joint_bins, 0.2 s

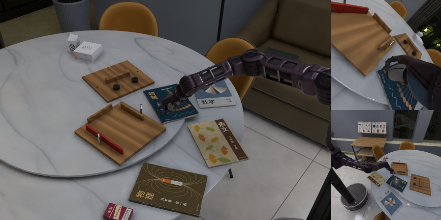R joints 65 71 -83 69 58 -54 66, 490 -541 59, -6 8 -99, 59 -80 -10, 0, tips 28 65 80, 24 92 102, 4 34 54, -8 31 49, -19 31 46. Torso joints 657. Base. Camera 875 532 1020, -25 -73 -63, -95 31 2

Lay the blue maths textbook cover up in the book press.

124 125 127 122 128 133 128 0 128 128 128 128 128 128 128 128 128 128 128 128 128 128 128 128 128 128 128
